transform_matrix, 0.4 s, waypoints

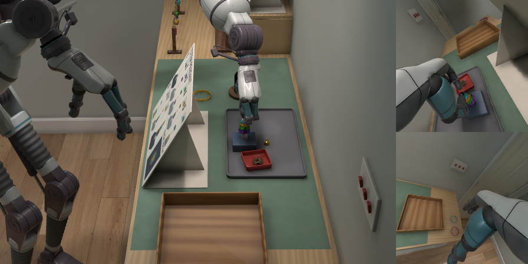R 729 -329 420, 0 0 -100, 100 0 0, 119, tips 21 -14 152, 30 130 154, 6 130 155. L 790 262 104, 0 0 -100, -66 75 0, 7, tips 24 -39 133, 26 -78 135, 9 -55 93. Base. Camera 1518 -1172 1150, -44 70 -56, 85 52 -2
right matrix: 0.000 1.000 -0.001 0.729 1.000 0.000 -0.001 -0.329 -0.001 -0.001 -1.000 0.420; gripper: 0.119; thumb: 0.021 -0.014 0.152; index: 0.030 0.130 0.154; middle: 0.006 0.130 0.155
left matrix: -0.752 -0.659 0.000 0.790 -0.659 0.752 -0.004 0.262 0.002 -0.003 -1.000 0.104; gripper: 0.007; thumb: 0.024 -0.039 0.133; index: 0.026 -0.078 0.135; middle: 0.009 -0.055 0.093
base: 0.000 0.000 0.000

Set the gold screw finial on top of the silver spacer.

left matrix: -0.752 -0.660 -0.001 0.790 -0.660 0.752 -0.003 0.262 0.003 -0.002 -1.000 0.108; gripper: 0.008; thumb: 0.024 -0.038 0.134; index: 0.026 -0.079 0.135
